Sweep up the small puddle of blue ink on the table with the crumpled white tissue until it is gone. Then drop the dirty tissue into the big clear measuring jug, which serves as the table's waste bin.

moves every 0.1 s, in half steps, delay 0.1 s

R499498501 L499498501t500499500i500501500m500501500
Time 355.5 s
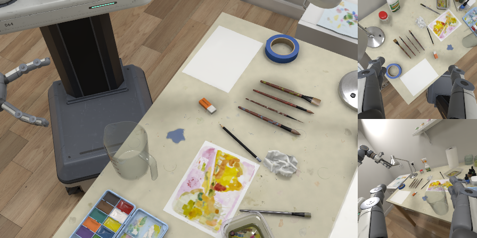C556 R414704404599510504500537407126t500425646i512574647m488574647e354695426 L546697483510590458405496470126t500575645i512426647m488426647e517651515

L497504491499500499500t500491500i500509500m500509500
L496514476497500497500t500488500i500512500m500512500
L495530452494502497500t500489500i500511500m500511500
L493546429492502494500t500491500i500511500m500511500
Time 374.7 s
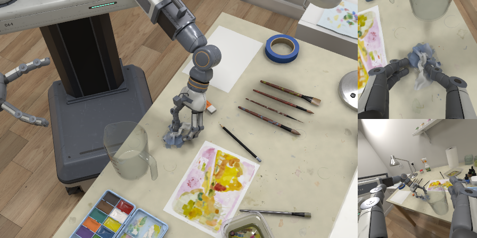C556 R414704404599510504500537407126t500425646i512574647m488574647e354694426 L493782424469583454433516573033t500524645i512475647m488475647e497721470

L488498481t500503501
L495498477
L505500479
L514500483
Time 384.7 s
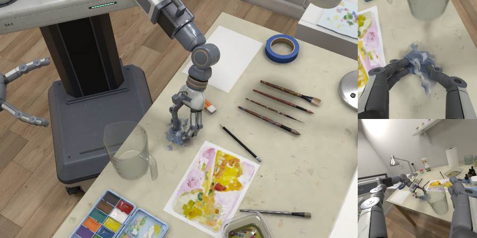C556 R414704404599510504500537407126t500425646i512574647m488574647e354695426 L492781425469583454433516573034t500526646i512475647m488475647e496721471

L479500484
L485498478t500502501
L491498479t500502501
L496498484
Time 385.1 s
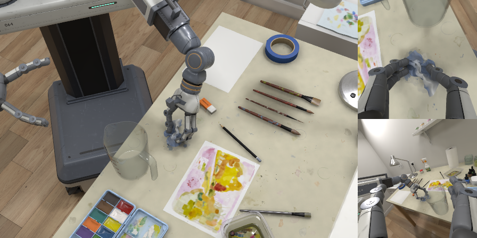C556 R414704404599510504500537407126t500425646i512574647m488574647e354695426 L488781422469583454433516573035t500527646i512475647m488475647e493721468

hold
hold
L500500500
hold
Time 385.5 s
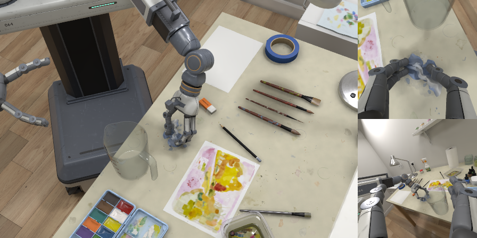C556 R414704404599510504500537407126t500425646i512574647m488574647e354695426 L488781420469583454433516573036t500527646i512475647m488475647e493721467

L503500500t500499500
L508500503
L514500506
L514500509
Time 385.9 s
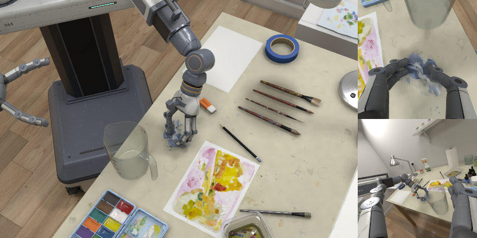C556 R413704404599510504500537407126t500425646i512574647m488574647e354695426 L489781421469583454433515573035t500527646i512475647m488475647e493721467

L508500511
L503500514
L501500510
L504498501t500501500
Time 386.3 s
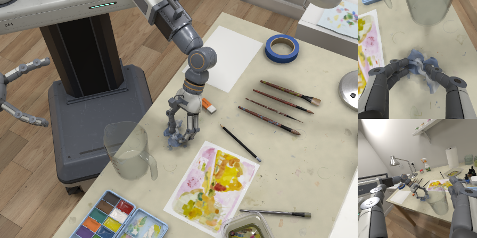C556 R414704404599510504500537407126t500425646i512574647m488574647e354695426 L490782422469583453433516573033t500525645i512475647m488475647e494721468

L509498495
L513500493t500501500
L514500495t500501500
L516500499
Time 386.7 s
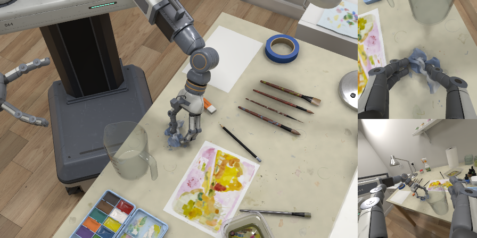C556 R414704404599510504500537407126t500425646i512574647m488574647e354694426 L492782422469583454433515573035t500526645i512475647m488475647e496721468

L516500502
L515500505
L515500507
L514500509
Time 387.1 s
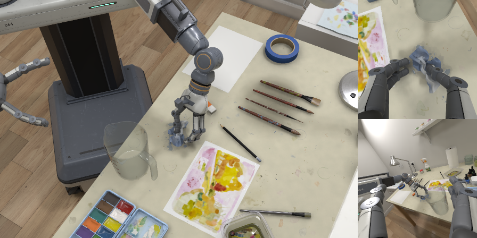C556 R414704404599510504500537407126t500425646i512574647m488574647e354695426 L495782422469583454433515573035t500527645i512475647m488475647e498721467

L511498512
L508498514t500499500
L504500516
L500500514
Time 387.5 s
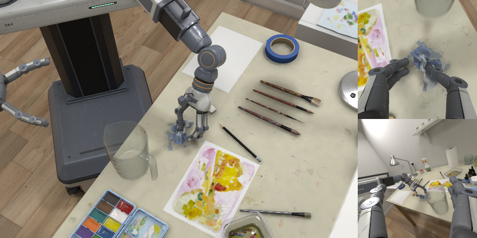C556 R414704404599510504500537407126t500425646i512574647m488574647e354695426 L497782424469583453433516573034t500526645i512475647m488475647e500721469

L496498510
L496498501
L499498496t500502501
L506498494
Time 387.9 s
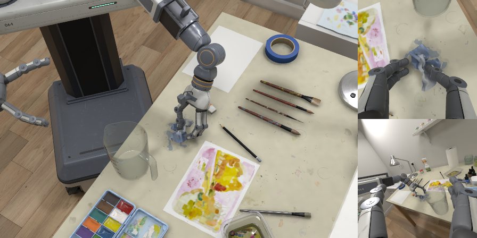C556 R414704404599510504500537407126t500425646i512574647m488574647e354695426 L496782425469583454433516573033t500525645i512475647m488475647e499721471

L508498500
L510500507t500501500
L507500513
L504500516
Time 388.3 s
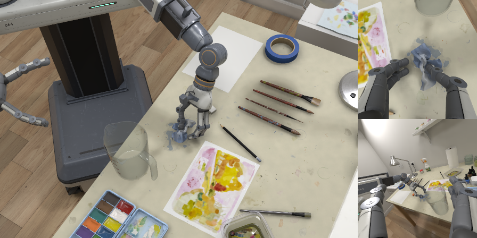C556 R414704404599510504500537407126t500425646i512574647m488574647e354694426 L498782425469583454433516572034t500526646i512475647m488475647e501721470

L501498516
L498498516
L495498515
L493500515
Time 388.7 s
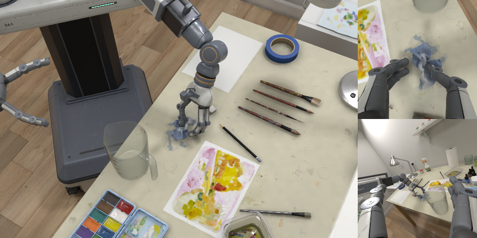C556 R414704404599510504500537407126t500425646i512574647m488574647e354695426 L498782428469583453433516573034t500526645i512475647m488475647e501721473

L491500514
L488498511
L486498508
L483498505
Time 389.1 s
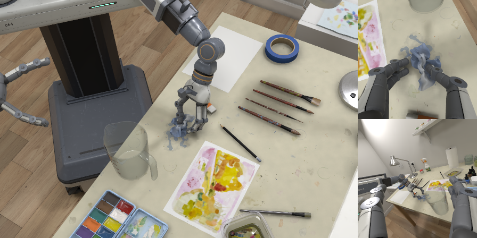C556 R414704404599510504500537407126t500425646i512574647m488574647e354694426 L496782431469583454433516573034t500526645i512475647m488475647e499721475

L486500500
L489500494
L490498490
L492498486t500502501
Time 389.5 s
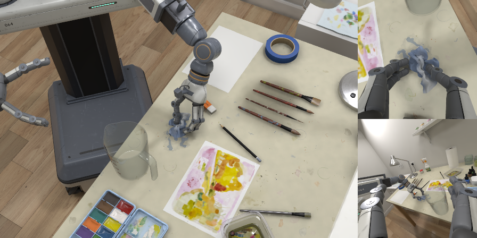C556 R414704404599510504500537407126t500425646i512574647m488574647e354694426 L494782430469583454433516573034t500526645i512475647m488475647e497720475

L496500484
L502500484
L504500490
L506500497
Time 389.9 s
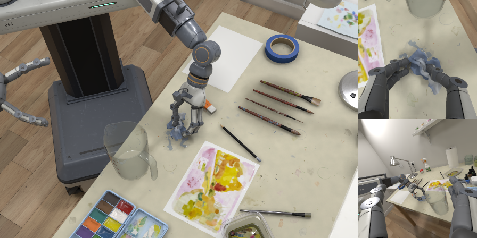C556 R414704404599510504500537407126t500425646i512574647m488574647e354694426 L493781427469583454433515573036t500528646i512475647m488475647e497720472

L504500504t500499500
L497500508
L490500507
L486500505t500499500
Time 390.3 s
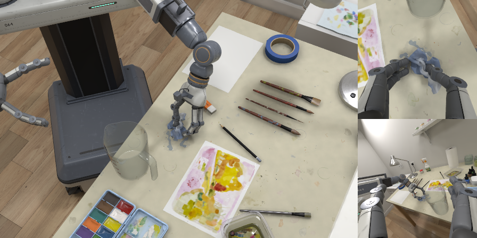C556 R414704404599510504500537407126t500425646i512574647m488574647e354695426 L493781428469583454433516573034t500526646i512475647m488475647e497720473

L484500501
L484500498t500501500
L486498494
L487498490
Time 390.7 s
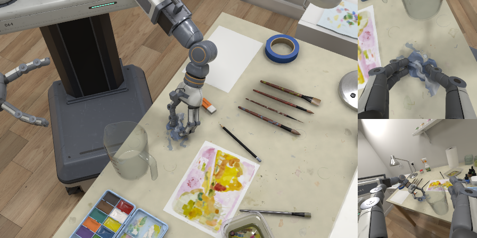C556 R414704404599510504500537407126t500425646i512574647m488574647e354694426 L490782428469583454433516573033t500525645i512475647m488475647e494720473

L495498489t500502500
L502498487t500502500
L509498489
L511500492
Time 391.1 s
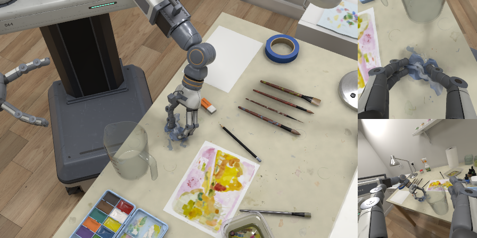C556 R414704404599510504500537407126t500425646i512574647m488574647e354694426 L490781425469583454433516573035t500527645i512475647m488475647e494720471

L511500497
hold
Lt500499500
hold
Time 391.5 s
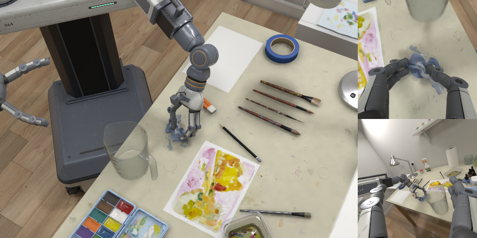C556 R414704404599510504500537407126t500425646i512574647m488574647e354694426 L491782425469583454433515573036t500528645i512475647m488475647e495721470

hold
L500498494t500499500
L500498489t500498500
L497500489
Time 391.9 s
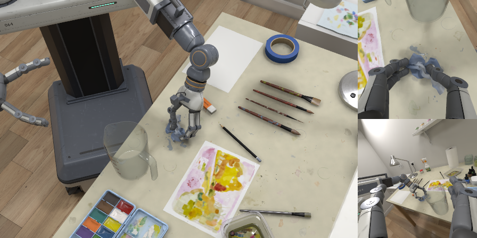C556 R414704404599510504500537407126t500425646i512574647m488574647e354695426 L491781424469583454433515573035t500527645i512475647m488475647e495721470

L493498490
L489498491
L489498491
L492498491
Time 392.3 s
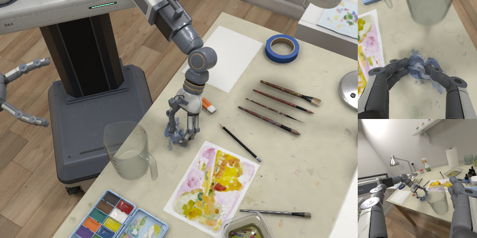C556 R414704404599510504500537407126t500425646i512574647m488574647e354695426 L490782422469583454433516573033t500525645i512475647m488475647e494721468

L492498489t500501500
L493498487
L496498487
L500498486
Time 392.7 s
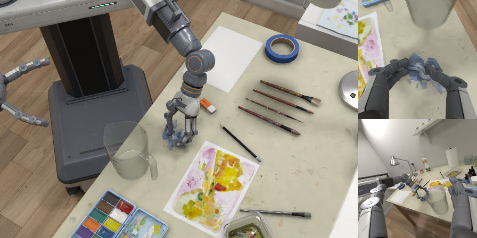C556 R414704404599510504500537407126t500425646i512574647m488574647e354694426 L489782419469583454433516573034t500526645i512475647m488475647e493721466

L503498486
L504498487t500501501
L507498490
L507500493
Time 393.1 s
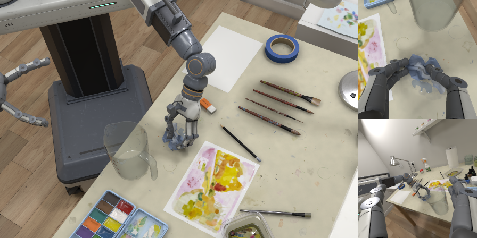C556 R414704404599510504500537407126t500425646i512574647m488574647e354694426 L489781417469583454433516573035t500527646i512475647m488475647e494721464

L507500496
L499500499t500499500
L493500498
L486500497
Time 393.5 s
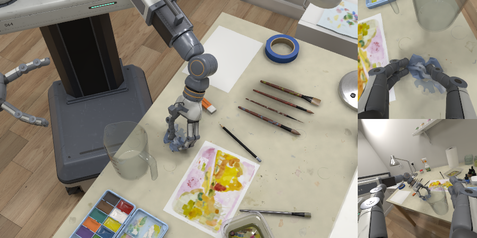C556 R414704404599510504500537407126t500425646i512574647m488574647e354695426 L490781416469583454433516573035t500527646i512475647m488475647e495721462

L486500494t500499500
L489500491
L490500490
L493500487t500501500
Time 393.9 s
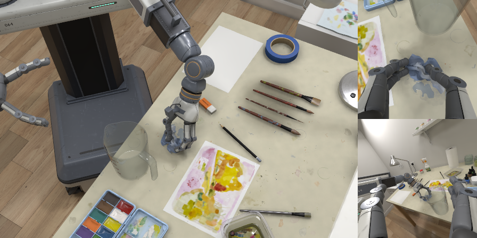C556 R414704404599510504500537407126t500425646i512574647m488574647e354695426 L488782414469583454433516573033t500525646i512475647m488475647e493721462

L495500486
L497498486
L497498486t500501500
L500500486
